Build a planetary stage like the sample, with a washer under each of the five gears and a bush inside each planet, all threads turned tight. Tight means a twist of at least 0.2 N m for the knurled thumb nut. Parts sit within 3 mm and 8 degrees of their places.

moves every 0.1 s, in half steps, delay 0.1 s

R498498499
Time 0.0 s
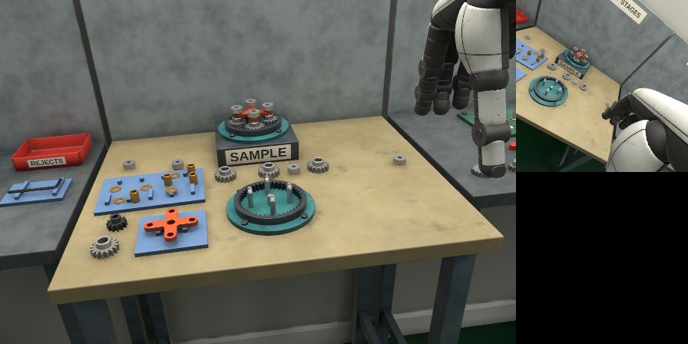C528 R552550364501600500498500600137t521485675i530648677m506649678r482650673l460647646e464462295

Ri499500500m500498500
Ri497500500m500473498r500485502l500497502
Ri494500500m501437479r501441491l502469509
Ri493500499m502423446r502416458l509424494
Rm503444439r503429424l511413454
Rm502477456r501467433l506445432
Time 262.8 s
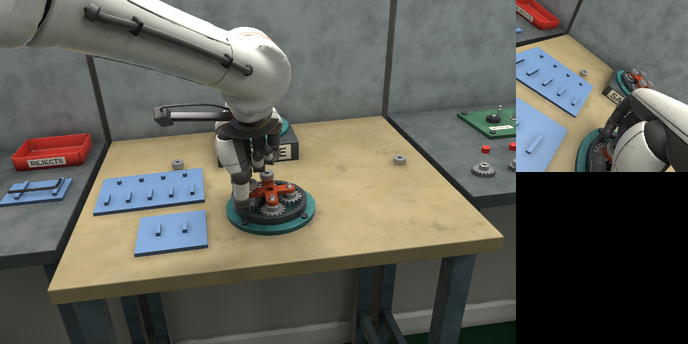C528 R487599415501600504489496599014t525542654i524593656m509562606r486557593l470556584e441500301

R538500510
R547498504t499498501i500499500
R531498516
R507498542i501495499
R482498534
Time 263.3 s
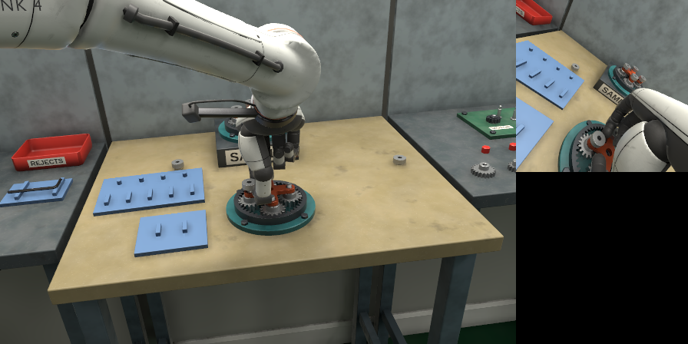C528 R494599421500600503488497599016t524540655i525592656m509562606r486557593l470556584e446503308

R471500506
R458498499i500501500
R452498507t504504499
R470500481t504507498
R494500441t502508498
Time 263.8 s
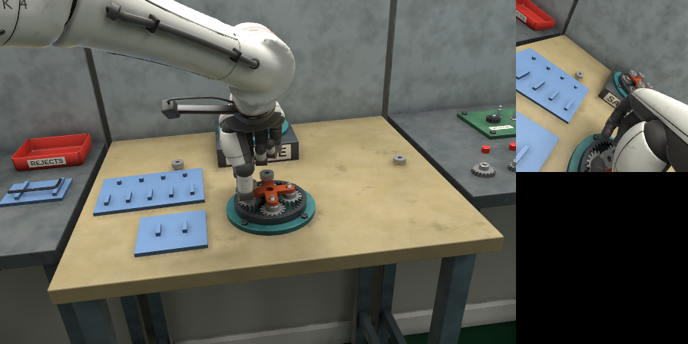C528 R486599422500600503488497599019t524537655i525593656m509562606r486557593l470556584e443502306

R518498452t500502499
R531498493t499499500
R538502510
R544500502i499499500
R529498515
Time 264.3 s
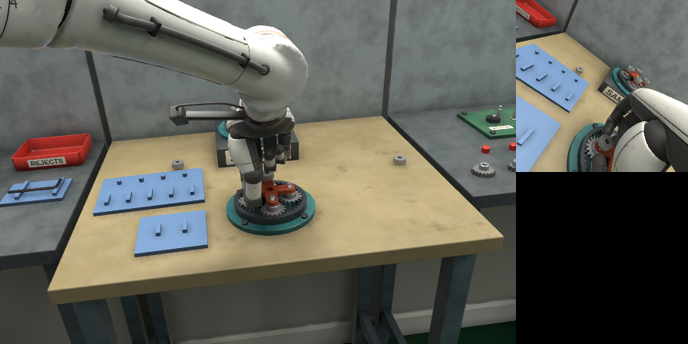C528 R493599417500600503488497599018t524541654i524596657m509562606r486557593l470556584e444502304

R505498542i500495499
R482498534
R471500506
R460498499t502503500i500501500
R452498507
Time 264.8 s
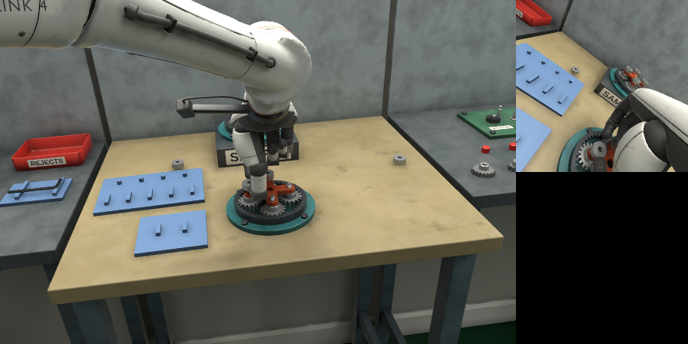C528 R491599422500600503488497599020t521536655i524592656m509562606r486557593l470556584e445503307

R468498482t504507499
R494500441t503508499
R517500450t501503499
R531498493t499499500
R538500510
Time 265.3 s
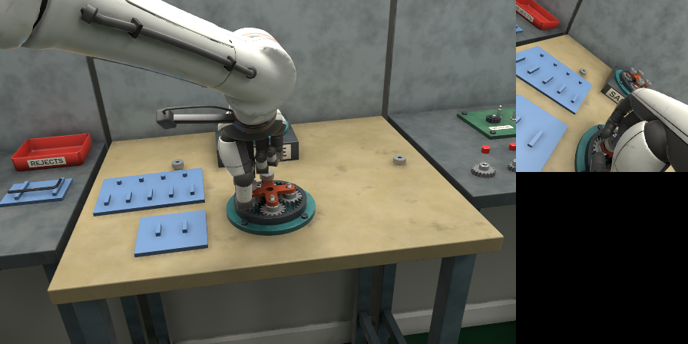C528 R488599415500600504488496599014t526542654i525594656m509562606r486557593l470556584e441500301

R544500502
R529498515i500496499
R507498542
R483498536
R469500507
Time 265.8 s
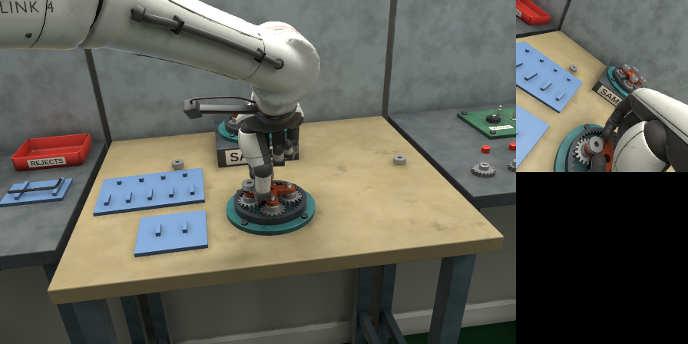C528 R494599422500600503488497599017t524539655i525592656m509562606r486557593l470556584e446503308

R458498499i500501501
R452498507t504504499
R468498482t504507499i500501500
R494500441t502508499
R518500452t500502500
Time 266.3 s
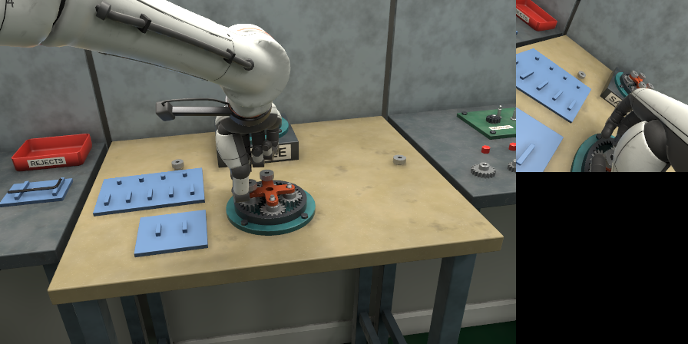C528 R486599419501600503488497599016t525540655i525593657m509562606r486557593l470556584e442502305

R531498493t499499500
R538500510
R544500502i499499500
R531498516
R507498542i500495499
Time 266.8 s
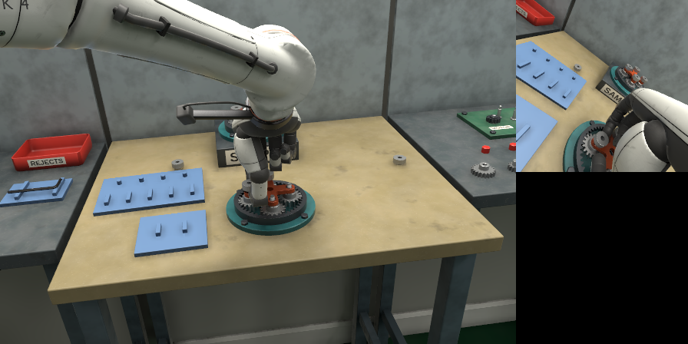C528 R495599418500600503488497599017t524540655i524594657m509562606r486557593l470556584e445502306

R483498536i500498500
R471500506
R458498499
R452500507t504504500
R466500481t504507499
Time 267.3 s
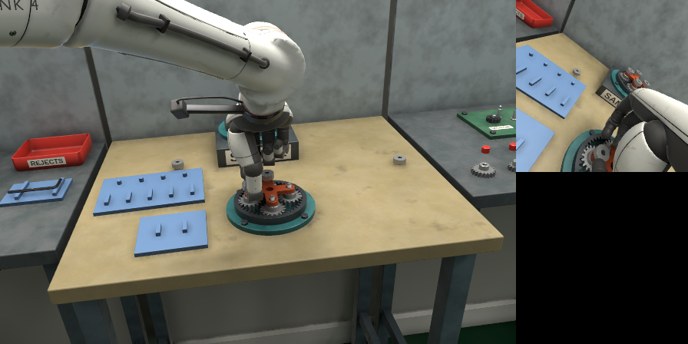C528 R489599422500600503488497599022t522534656i524592657m509562606r486557593l470556584e444503307

R492498442t503508498
R518498452t500503499
R531498493t499500500
R540502510t499498500
R546500502
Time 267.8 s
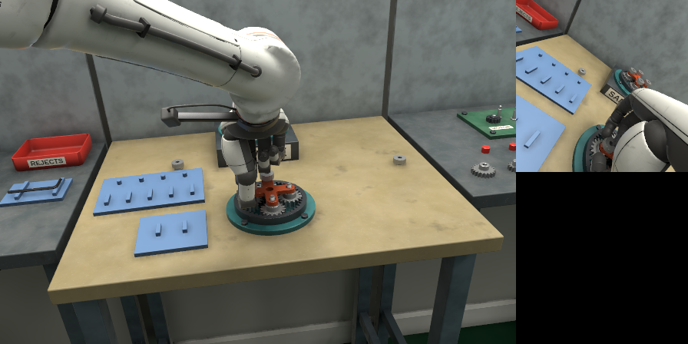C528 R491599417500600503488497599016t525541654i524595658m509562606r486557593l470556584e443501304

R529500515i500497499
R507498542i501496498
R483498536
R471498506
R458496499t501503500
